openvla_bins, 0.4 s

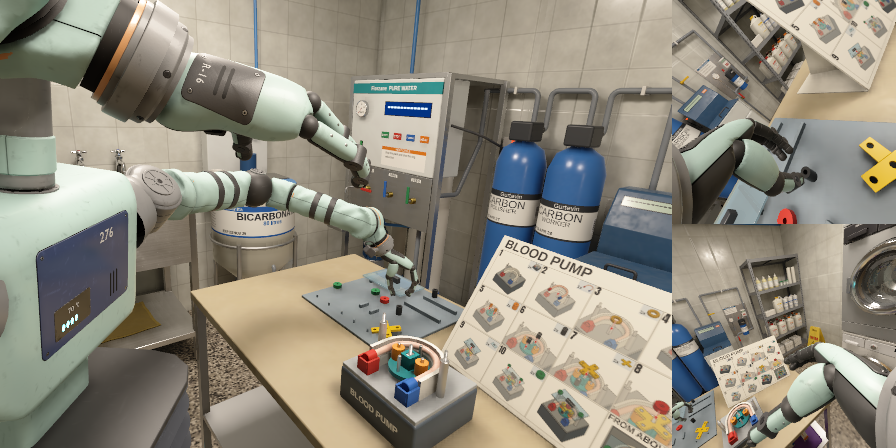R -29 -52 318, 19 32 93, 95 17 -26, 81, tips 13 -10 103, 18 89 104, 3 90 105. L 165 172 1021, -3 98 20, -100 -1 -8, 26, tips 13 -20 104, 20 -58 105, 6 -59 105. Base. Camera 516, 5 -96 -28

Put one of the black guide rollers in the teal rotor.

128 128 128 128 128 128 255 128 128 128 128 128 128 128 128 128 128 129 131 127 129 131 81 128 128 128 128 128 128 128 128 128 128 128 128
